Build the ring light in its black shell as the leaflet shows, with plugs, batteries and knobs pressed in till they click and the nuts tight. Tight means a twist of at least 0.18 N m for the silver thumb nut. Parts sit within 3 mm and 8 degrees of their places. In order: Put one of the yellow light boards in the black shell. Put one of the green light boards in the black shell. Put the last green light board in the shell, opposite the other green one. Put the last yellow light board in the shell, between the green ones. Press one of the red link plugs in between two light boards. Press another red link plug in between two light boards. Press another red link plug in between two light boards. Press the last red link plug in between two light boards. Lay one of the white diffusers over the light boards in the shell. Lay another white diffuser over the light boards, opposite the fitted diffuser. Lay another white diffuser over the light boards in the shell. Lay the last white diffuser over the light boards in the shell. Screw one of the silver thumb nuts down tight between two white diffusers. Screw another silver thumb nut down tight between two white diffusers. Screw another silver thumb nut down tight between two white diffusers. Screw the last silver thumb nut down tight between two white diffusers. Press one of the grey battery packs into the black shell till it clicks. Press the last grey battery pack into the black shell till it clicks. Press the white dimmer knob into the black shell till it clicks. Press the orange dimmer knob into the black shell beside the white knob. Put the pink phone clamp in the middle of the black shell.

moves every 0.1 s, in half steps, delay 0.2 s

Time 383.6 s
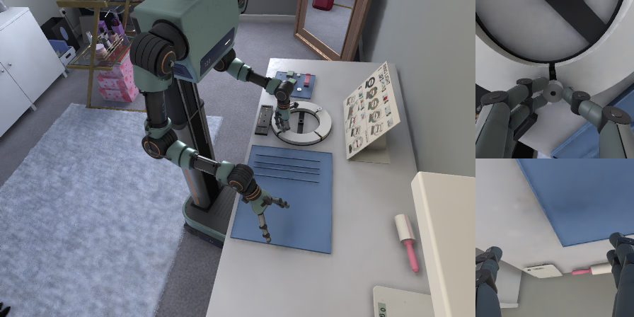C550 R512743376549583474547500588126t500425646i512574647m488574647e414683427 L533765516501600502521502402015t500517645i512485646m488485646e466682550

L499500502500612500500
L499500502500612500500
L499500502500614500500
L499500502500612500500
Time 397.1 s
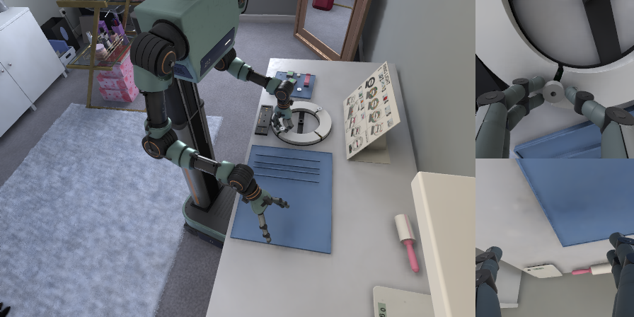C550 R513743376549583474547500588126t500425646i512574647m488574647e414683427 L533766516500600500576500435024t500521645i512480647m488480647e467682552

Lt500495500i500506500m500505500
Lt500501500i500501499m500505500
Lt500497499i500504498m500502499
Lt500491497i500508497m500505498
L500498500t500487495i500511497m500508497
Lt500490496i500509497m500506497
L500498500500504500500
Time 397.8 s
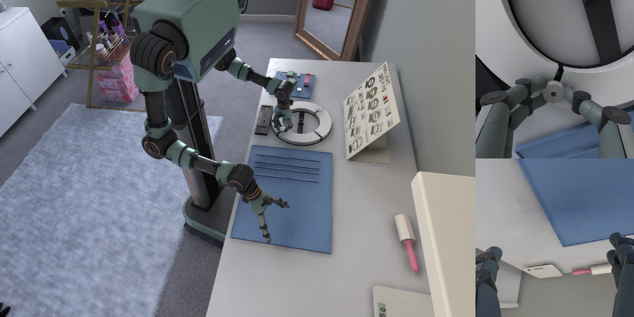C550 R513743376549583474547500588126t500425646i512574647m488574647e414683427 L533766516500600500576500435017t500518646i512483647m488484647e467682552

L498498499500522500500m500506498
L498498499500546500500
L498498499500578500500
L497498501500604500500
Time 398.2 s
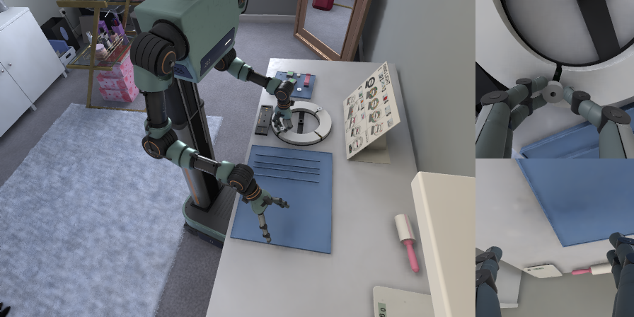C550 R513743376549583474547500588126t500425646i512574647m488574647e414683427 L533766516500600500568500427016t500517645i512484647m488484646e467682551

L497498501500612500500t500490496i500509497m500508497
L497498501500616500500i500510497
L497496501500614500500t500488496m500509497
L497496501500618500500t500489496m500508497
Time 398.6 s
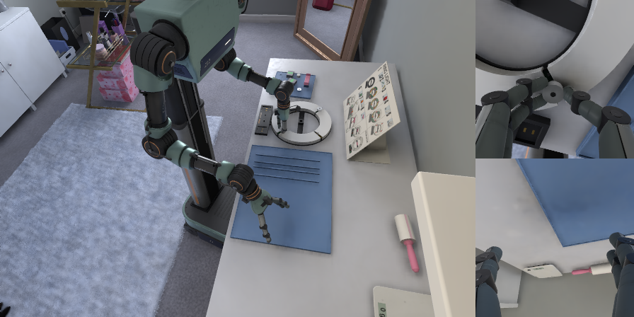C550 R513743376549583474547500588126t500425646i512574647m488574647e414683427 L533766516500600501488501401015t500517645i512484647m488484646e466682551

L497498501500618500500t500488495i500510496m500509497
L499498502500616500500t500487495i500511496
L499496502499616502500
L499496502499618502500t500489496i500510497m500508497
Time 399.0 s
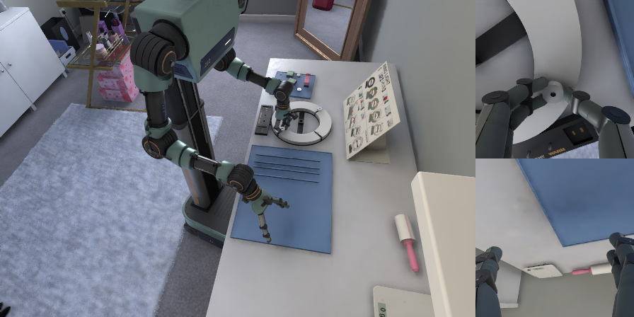C550 R513743376549583474547500588126t500425646i512574647m488574647e414683427 L533766516500600500417501444015t500517645i512484647m488485646e466682551

L499498502500616500500t500488495i500511496m500510496
L499498502500618500500t500489496i500509497m500509497
L500496500500618500500t500487495i500510496
L500496500500616500500
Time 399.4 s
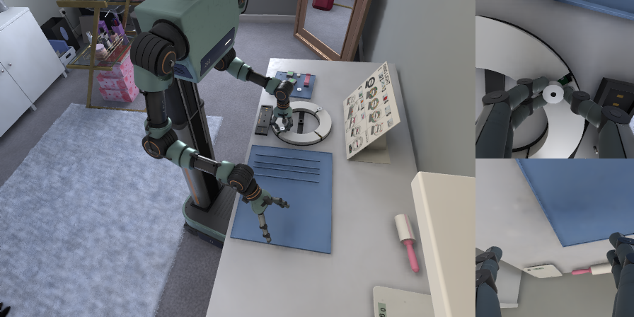C550 R513743376549583474547500588126t500425646i512574647m488574647e414683427 L533766516500600500402500518015t500517645i512485647m488485646e466682552

L502498501500616500500
L500496500500616500500
L500496500500616500500
L500498500500616500500
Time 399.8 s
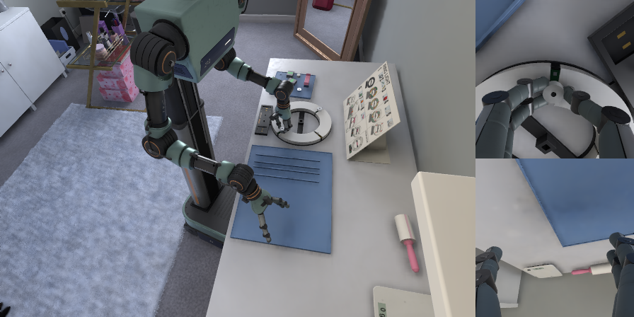C550 R513743376549583474547500588126t500425646i512574647m488574647e414683427 L533766517500600500460500592015t500517645i512485647m488485646e466682552

L501496498500618500500
L501496498500616500500
L501496498500616500500
L501496498500618500500
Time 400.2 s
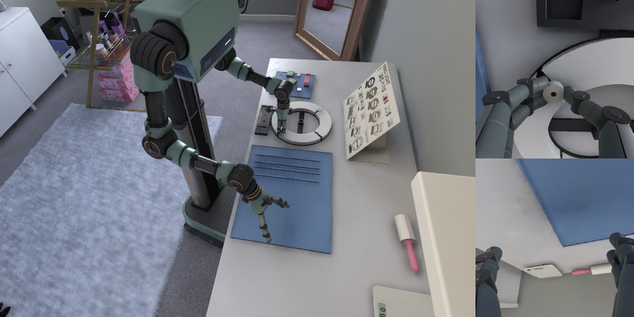C550 R513743376549583474547500588126t500425646i512574647m488574647e414683427 L533766517500600500534500594015t500517645i512485647m488485646e466682552

L499496497500618500500
L499496497500618500500
L499496497500618500500
L498496499500608500500
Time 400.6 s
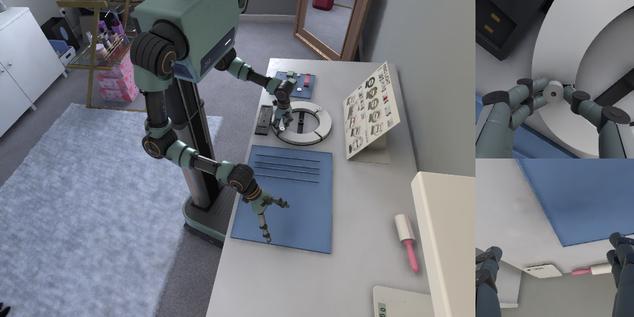C550 R513743376549583474547500588126t500425646i512574647m488574647e414683427 L533766516500600500597500524015t500517645i512485647m488485646e467682552

L498496499500566500500
L498496499500524500500
hold
hold
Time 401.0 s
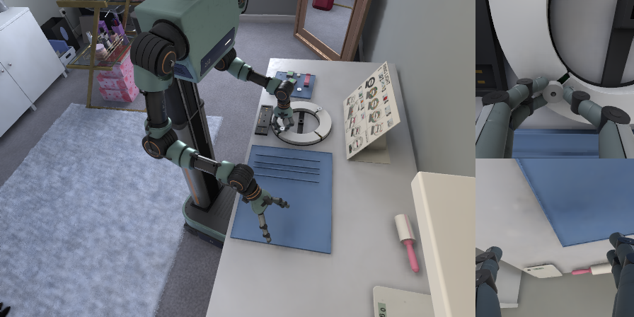C550 R513743376549583474547500588126t500425646i512574647m488574647e414683427 L533766516500600500596500473015t500517645i512485647m488485646e467682551

L498496499500496500500t500490496i500507497m500507497
L498496499500484500500t500497499i500503499m500502499
L498496499500448500500t500501500i500499500m500499500
L497496501500410500500t500502500i500498500m500498500
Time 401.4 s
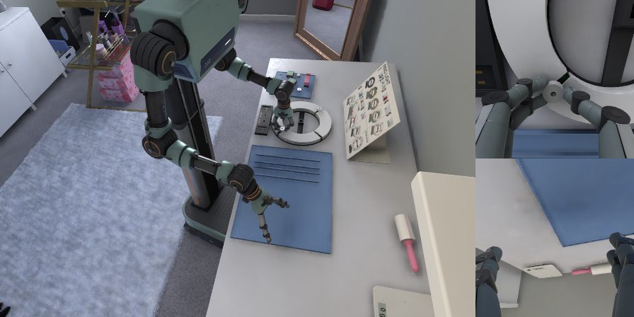C550 R513743376549583474547500588126t500425646i512574647m488574647e414683427 L533766516500600500597500477016t500517645i512484647m488484647e467682551

L497498501498392499500t500503500i500497500m500497500
L497498501500386500500t500503500i500498500m500497500
L498498504500388500500
L498500504500390500500
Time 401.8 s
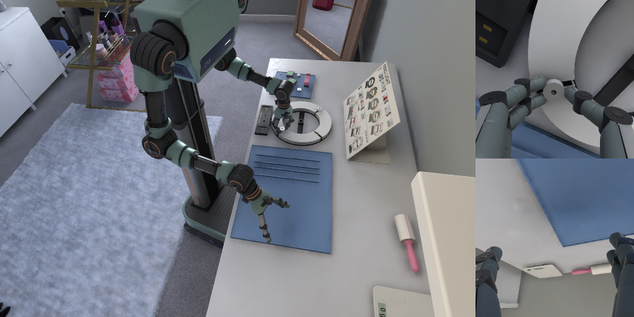C550 R513743376549583474547500588126t500425646i512574647m488574647e414683427 L533766516500600500592500540022t500521646i512481647m488482647e467682552

L498500504500386500500i500499500m500499500
L497498501500390500500
L497498501500388500500
L497500501500390500500
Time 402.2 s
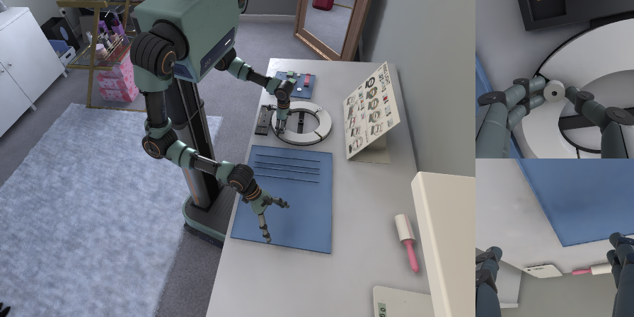C550 R513743376549583474547500588126t500425646i512574647m488574647e414683427 L533766516500600500522500597025t500522646i512480647m488480647e467682552

L497500501500388500500
L497498501500390500500
L497498501500390500500
L497498501500388500500
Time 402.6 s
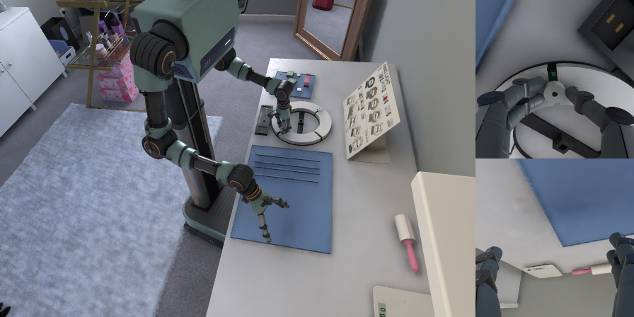C550 R513743376549583474547500588126t500425646i512574647m488574647e414683427 L533766516500600500452500588025t500522646i512480647m488480647e466682552

L498498499500388500500
L500498500500388500500
L500500500501390498500
L500500500501388498500
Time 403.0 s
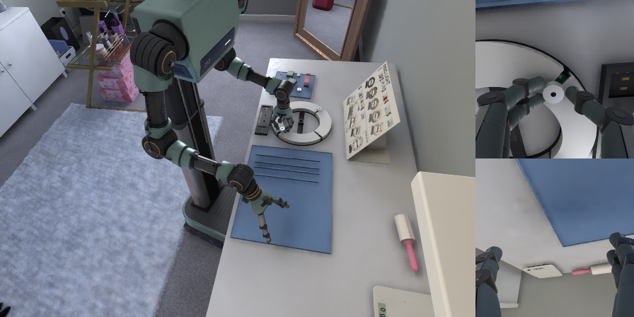C550 R513743376549583474547500588126t500425646i512574647m488574647e414683427 L533766516500600500401499515025t500522646i512480647m488480647e466682552

L498498499498388499500
L498498499498390499500
L499498502500388500500
L500498500500388500500
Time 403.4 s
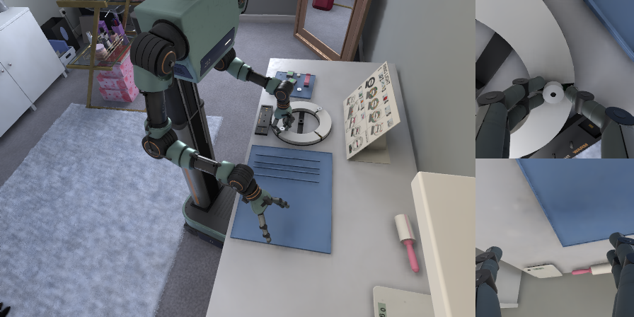C550 R513743376549583474547500588126t500425646i512574647m488574647e414683427 L533766516500600500422500437025t500522646i512480647m488480647e466682551

L500498500500390500500
L500500500500390500500
L502500501500388500500
L502498501500390500500
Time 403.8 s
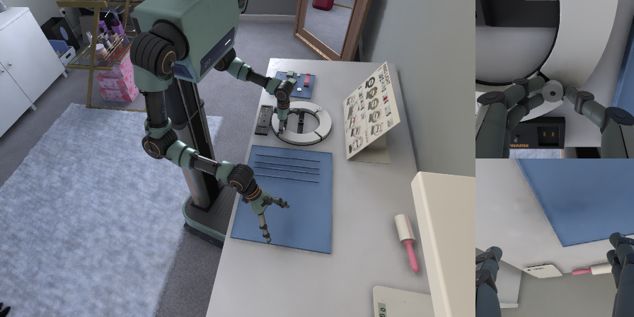C550 R513743376549583474547500588126t500425646i512574647m488574647e414683427 L533766516500600500495500400025t500522646i512480647m488480647e466682551

L499498502500388500500
L499498502500398500500
L499500502500432500500
hold
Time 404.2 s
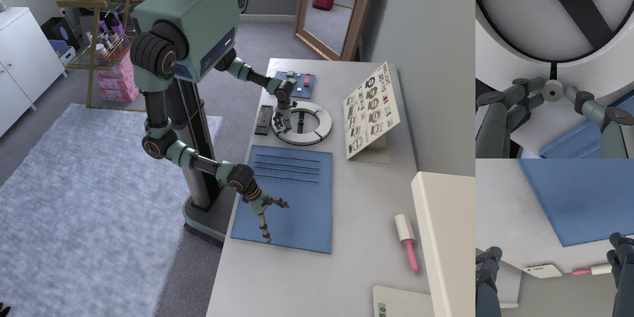C550 R513743376549583474547500588126t500425646i512574647m488574647e414683427 L533766516500600500568500427025t500522646i512480647m488480647e467682551

hold
L499498502
Lt500495500i500505500m500505500
Lt500494500i500506500
Lt500494500i500506500m500505500
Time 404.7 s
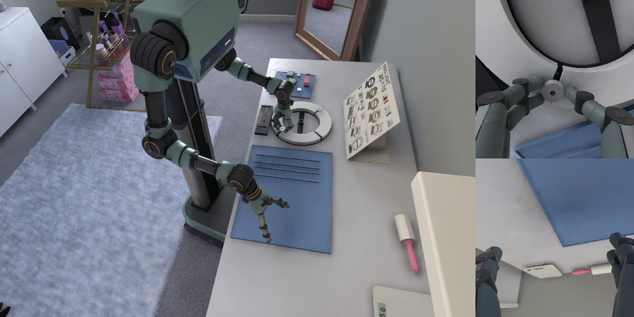C550 R513743376549583474547500588126t500425646i512574647m488574647e414683427 L533766516500600500576500435025t500522646i512480647m488480647e467682551

Lt500499500i500501499m500506500
Lt500496498i500505498m500503499
Lt500491496i500509496m500506497
Lt500487495i500511496m500508496
Lt500490496i500509497m500506497
L500498500501502498500m500506498
L498498499501522498500
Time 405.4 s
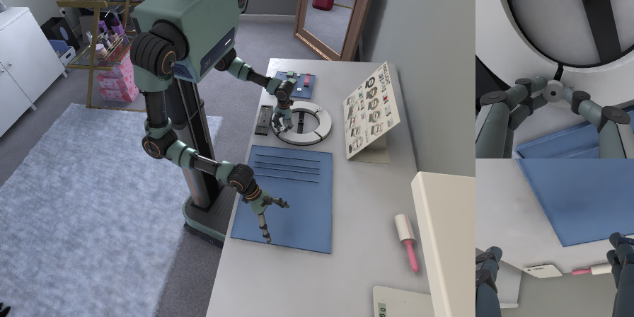C550 R513743376549583474547500588126t500425646i512574647m488574647e414683427 L533766516500600500575500434016t500517645i512483647m488485646e467682552

L497498501500546500500t500490496m500507498
L497498501499578502500
L497498501500602500500i500510497
L497498501500612500500t500489496
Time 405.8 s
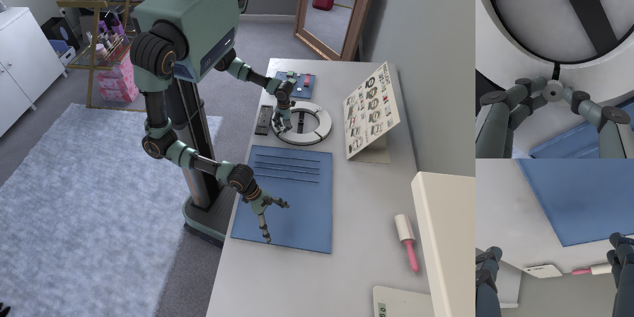C550 R513743376549583474547500588126t500425646i512574647m488574647e414683427 L533766516500600500549500413016t500517645i512483647m488485646e467682551

L497498501500618500500i500511497m500508497
L497498501500618500500t500487495i500511496m500509497
L497498501500614500500i500512496
L499498502500618500500
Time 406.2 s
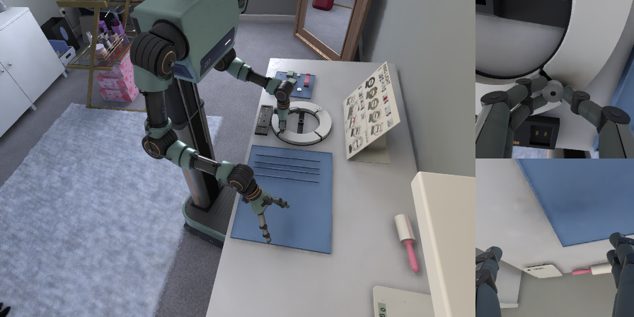C550 R513743376549583474547500588126t500425646i512574647m488574647e414683427 L533766516500600501477501403015t500517645i512483647m488485646e466682551

L499498502499616502500
L499498502499618502500
L499498502500614500500
L500498500498618499500
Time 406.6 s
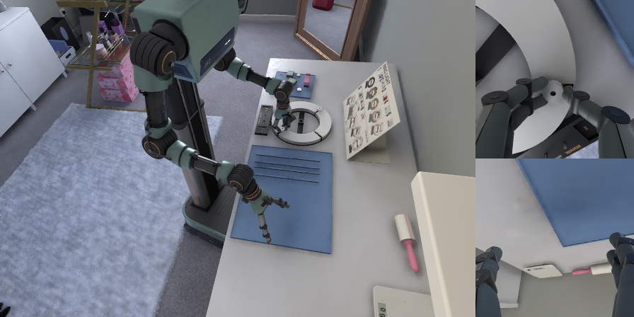C550 R513743376549583474547500588126t500425646i512574647m488574647e414683427 L533766516500600500407500464015t500517645i512484647m488485646e466682551

L500498500500616500500
L500498500500616500500
L500498500500614500500
L500498500500618500500
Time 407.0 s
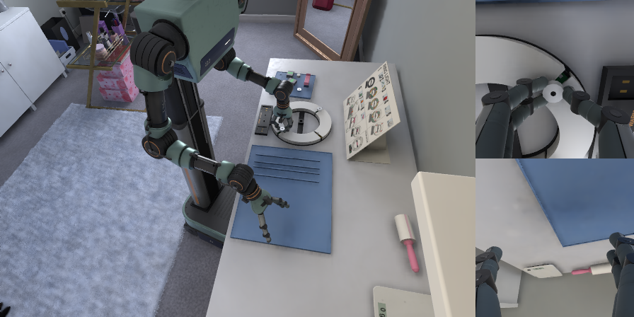C550 R513743376549583474547500588126t500425646i512574647m488574647e414683427 L533766516500600500412500548015t500517645i512484647m488485646e466682552

L500498500500618500500
L500498500500618500500
L500498500500616500500
L498498499500618500500
